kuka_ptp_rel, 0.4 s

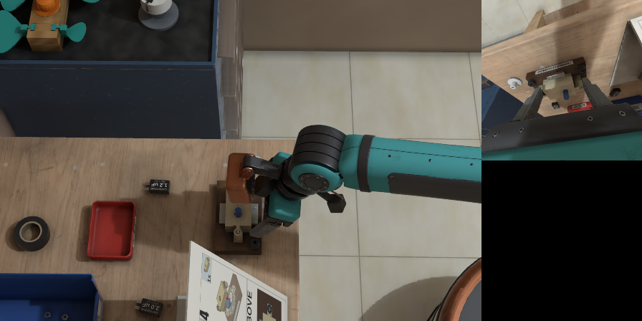R joints 16 -3 106 5 53 -11, 691 -166 73, 41 -5 -91, 12 99 0, 77. Camera 719 407 1363, 0 -46 -89, -100 3 -2

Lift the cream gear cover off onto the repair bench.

PTP_REL {A1 1.07, A2 0.56, A3 2.26, A4 3.79, A5 -5.69, A6 -5.93}
